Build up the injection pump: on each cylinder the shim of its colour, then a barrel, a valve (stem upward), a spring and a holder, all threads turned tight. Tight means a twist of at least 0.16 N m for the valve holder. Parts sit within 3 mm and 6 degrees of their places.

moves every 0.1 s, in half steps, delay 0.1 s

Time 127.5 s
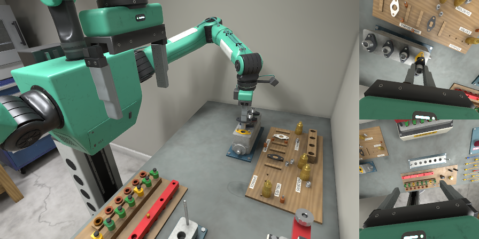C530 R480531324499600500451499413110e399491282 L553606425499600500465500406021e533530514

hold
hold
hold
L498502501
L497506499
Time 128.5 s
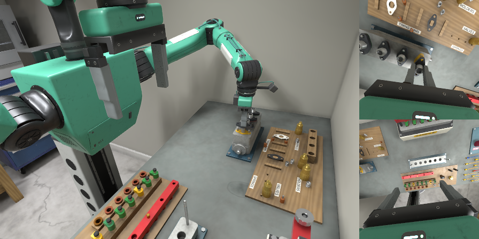C530 R480531324499600500451499413110e399490282 L553611425500600500465500406021e534532513

L498528501
L498532501
L498534501501500502500
L499532503
L497532503
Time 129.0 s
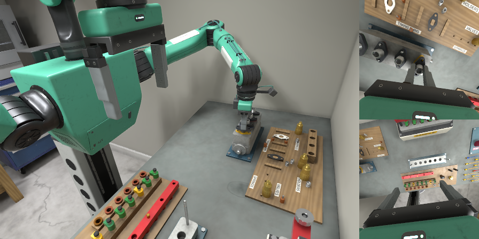C530 R480531324499600500451499413110e399491282 L553615425499600501465501406021e535533512

L497530503
L497528503
L498522501
hold
hold
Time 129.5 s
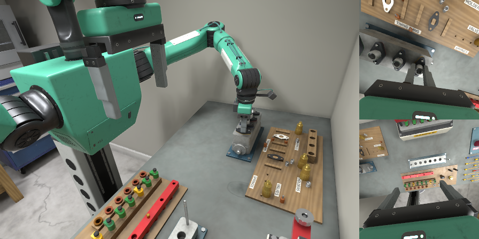C530 R479531324499600500451499413110e399491282 L553618425500600500465500406021e536535512

hold
L496514501
L496508501e502494493
L496502501500500500500e501494496
L496500501500500500512
L498498501
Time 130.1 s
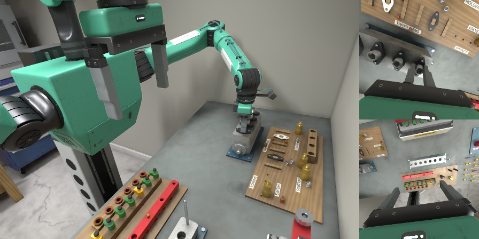C530 R480531324499600500451499413110e399491282 L553618425500600500465500406021e535534512

hold
hold
L496498501
hold
hold
hold
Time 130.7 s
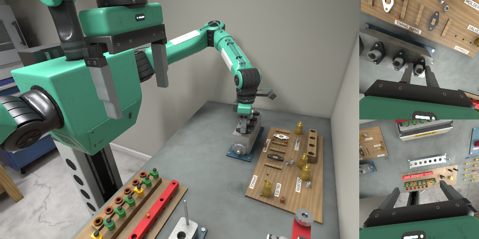C530 R480531324499600500451499413110e399491282 L553618425500600500465500406033e535534512

L498488501
L498474501
L500458500
L507450502
L529464509
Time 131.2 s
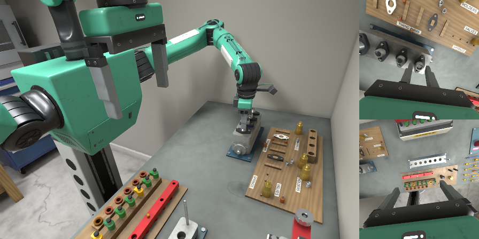C530 R480531324499600500451499413110e399491282 L553612425500600500465500406033e534532513

L553486517500500500491
L575514524e504506494
L589532529
L594544530
L592550531
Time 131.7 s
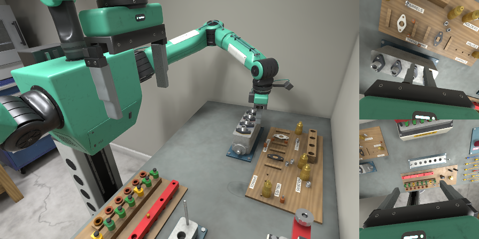C530 R480531324499600500451499413110e399491282 L571613431499600500465500406024e534533514

L584556527
L572562523e519526470
L549562516e516522473
L524554508
L508538504
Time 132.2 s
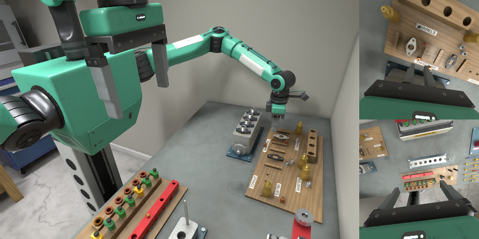C530 R480531324499600500451499413110e399491282 L590629436499600500465500406024e538540508

L500522500
hold
hold
hold
hold
L498508501
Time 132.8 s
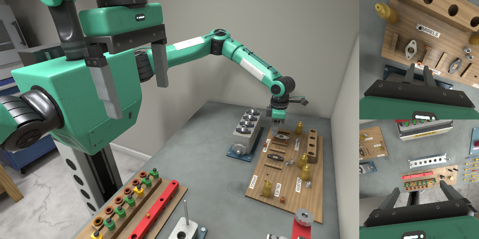C530 R480531324499600500451499413110e399491282 L591633436500600500465500406024e539543507

L497518499
L497530499
L497534499
L496528501
L498516501
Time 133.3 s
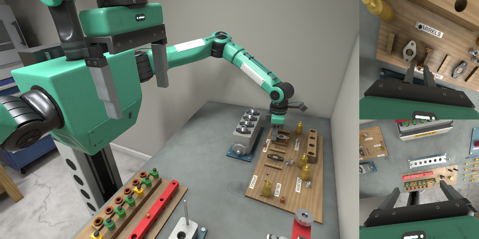C530 R480531324499600500451499413110e399491282 L591640436499600500465500406024e540546505

L498506501
hold
hold
L497498499500500500483
hold
hold
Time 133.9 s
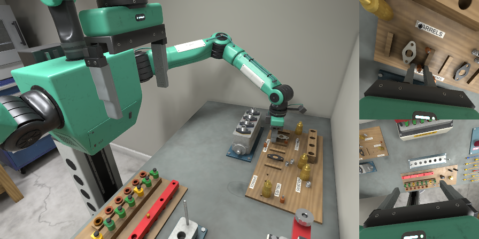C530 R480531324499600500451499413110e399491282 L591642436499600500465500406014e541547505

hold
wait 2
L498486501
L496470501e498484501
L492446507500502500500e492476513
L485426516500504500500e486474526
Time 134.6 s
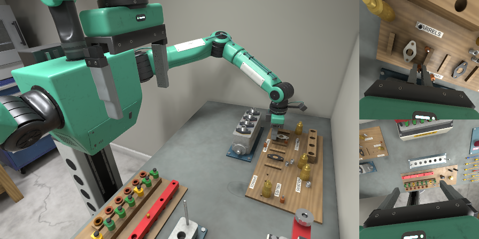C530 R480531324499600500451499413110e399491282 L591638436500600500465500406012e540545505

L476414532500506500500e476472545
L466410546500508500500e466472559
L459412557500512500500e457476569
L455420565501514502500
L454432566501514502500
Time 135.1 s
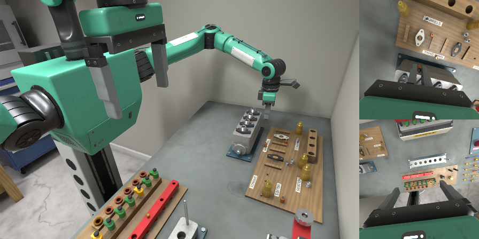C530 R480531324499600500451499413110e399490282 L583616448500600499458500409012e532538520

L457442562503512501500
L463466552503510501500
L472490536500508500500
L485508518500504500500
L494512506
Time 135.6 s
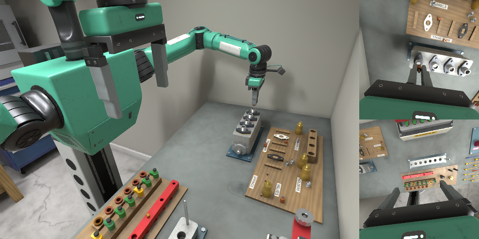C530 R480531324499600500451499413110e399491282 L574607461500600500450500414012e520541536

L497510499
hold
hold
hold
hold
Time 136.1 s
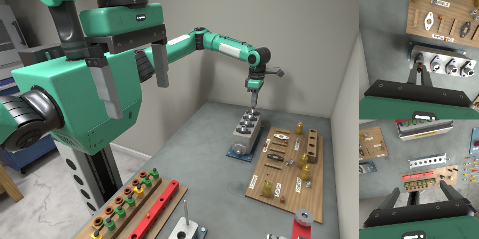C530 R480531324499600500451499413110e399491282 L574609461500600500450500414012e520541536

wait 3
L497498497
L497502497499500498500
L497506497
L497508499
L498508501e504512499
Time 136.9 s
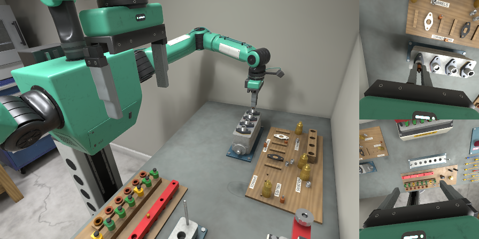C530 R480531324499600500451499413110e399491282 L574610461500600500450500414012e520542536

L498508501
L496508501
L497508499
L497506499
hold
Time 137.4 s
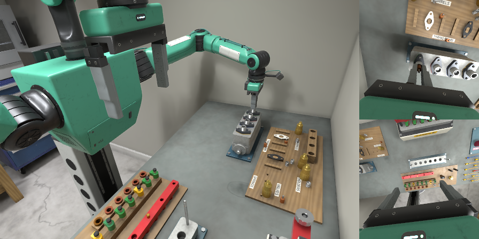C530 R480531324499600500451499413110e399490282 L574612461500600500450500414012e520544537

hold
hold
L497496499499500498512
hold
L497496499500500500500
hold
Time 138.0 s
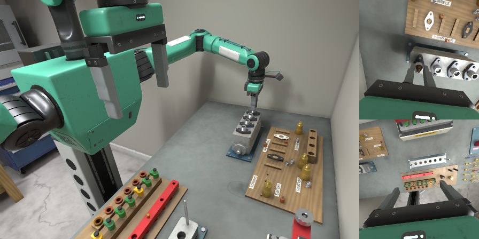C530 R480531324499600500451499413110e399490282 L574613461501600499449500414024e520544537

hold
hold
L496488501
L496476501
L497460499
L499452496
